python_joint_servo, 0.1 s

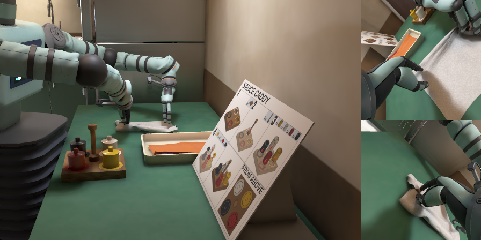R joints 95 7 -96 81 85 -25 16, 355 241 27, -2 16 -99, -2 99 16, 0, tips 17 47 99, 18 71 107, 4 35 103. L joints 43 65 -33 88 124 -84 -36, 501 308 43, 0 6 -100, -19 98 6, 40, tips 11 -29 104, 17 -75 108, 3 -88 106. Torso joints 219. Base. Camera 733 -1150 483, -11 95 -29, 99 12 1
right.servo_j([1.650, 0.114, -1.670, 1.419, 1.483, -0.439, 0.279])
right.gripper.move(0.000)
right.move_thumb(0.017, 0.047, 0.099)
right.move_index(0.018, 0.071, 0.107)
right.move_middle(0.004, 0.035, 0.103)
left.servo_j([0.743, 1.137, -0.583, 1.541, 2.166, -1.463, -0.629])
left.gripper.move(0.040)
left.move_thumb(0.011, -0.029, 0.104)
left.move_index(0.017, -0.075, 0.108)
left.move_middle(0.003, -0.088, 0.106)
torso.move(0.219)
base.move(0.000, 0.000, 0.000)

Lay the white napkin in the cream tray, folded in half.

right.servo_j([1.650, 0.115, -1.670, 1.420, 1.483, -0.439, 0.278])
right.move_thumb(0.014, 0.048, 0.098)
right.move_middle(0.004, 0.034, 0.103)
left.servo_j([0.636, 1.209, -0.517, 1.563, 2.194, -1.394, -0.651])
left.gripper.move(0.044)
left.move_thumb(0.010, -0.029, 0.104)
left.move_index(0.017, -0.081, 0.107)
left.move_middle(0.003, -0.090, 0.105)
